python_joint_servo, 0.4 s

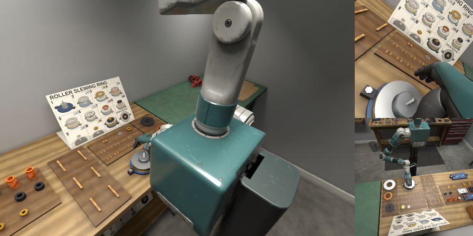R joints 4 46 -36 134 6 -73 56, 414 -128 86, 11 7 -99, 99 1 11, 96, tips 15 -12 123, 21 106 124, 4 106 125, -12 107 121, -28 104 102. Torso joints 819. Base. Camera -78 294 757, 49 -66 -57, -75 -65 11
arm.servo_j([0.066, 0.811, -0.631, 2.331, 0.112, -1.273, 0.979])
arm.gripper.move(0.096)
arm.move_thumb(0.015, -0.012, 0.123)
arm.move_index(0.021, 0.106, 0.124)
arm.move_middle(0.004, 0.106, 0.125)
arm.move_ring(-0.012, 0.107, 0.121)
arm.move_little(-0.028, 0.104, 0.102)
torso.move(0.819)
base.move(0.000, 0.000, 0.000)

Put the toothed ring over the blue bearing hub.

arm.servo_j([0.008, 0.977, -0.525, 2.290, 0.253, -1.132, 0.970])
arm.gripper.move(0.071)
arm.move_thumb(0.015, 0.007, 0.124)
arm.move_index(0.021, 0.089, 0.125)
arm.move_middle(0.004, 0.092, 0.125)
arm.move_ring(-0.012, 0.092, 0.121)
arm.move_little(-0.027, 0.096, 0.107)
